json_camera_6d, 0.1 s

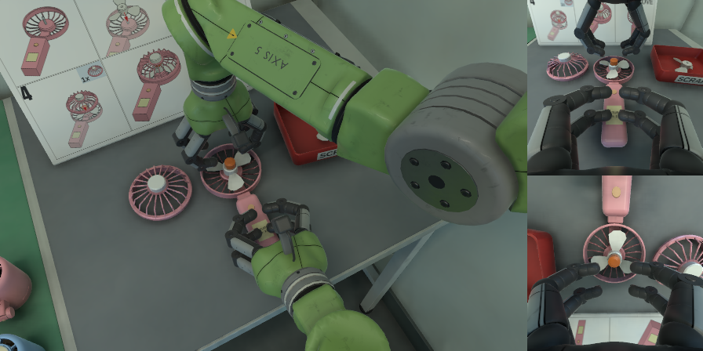R -65 -40 686, 1 53 85, -88 40 -25, 37, tips 18 -26 130, 18 27 130, -18 26 130, -18 -26 130. L -6 62 623, -35 -46 81, 92 -34 20, 8, tips 18 12 131, 18 -12 131, -18 -12 131, -18 12 131. Base. Camera 604, -1 -53 -85
{"right": {"position": [-0.065, -0.040, 0.686], "rotation": [0.471, 0.745, -0.472, -0.882, 0.402, -0.245], "gripper": 0.037, "thumb": [0.018, -0.026, 0.130], "index": [0.018, 0.027, 0.130], "middle": [-0.018, 0.026, 0.130], "ring": [-0.018, -0.026, 0.130]}, "left": {"position": [-0.006, 0.062, 0.623], "rotation": [-0.184, -0.819, -0.544, 0.918, -0.341, 0.203], "gripper": 0.008, "thumb": [0.018, 0.012, 0.131], "index": [0.018, -0.012, 0.131], "middle": [-0.018, -0.012, 0.131], "ring": [-0.018, 0.012, 0.131]}, "base": [0.000, 0.000, 0.000]}

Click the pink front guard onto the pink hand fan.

{"right": {"position": [-0.083, -0.037, 0.674], "rotation": [0.762, 0.545, -0.350, -0.648, 0.647, -0.402], "gripper": 0.037, "thumb": [0.018, -0.026, 0.130], "index": [0.018, 0.027, 0.130], "middle": [-0.018, 0.026, 0.130], "ring": [-0.018, -0.026, 0.130]}, "left": {"position": [-0.008, 0.070, 0.632], "rotation": [-0.186, -0.820, -0.542, 0.916, -0.344, 0.206], "gripper": 0.008, "thumb": [0.018, 0.012, 0.130], "index": [0.018, -0.012, 0.130], "middle": [-0.018, -0.011, 0.132], "ring": [-0.018, 0.021, 0.136]}, "base": [0.000, 0.000, 0.000]}
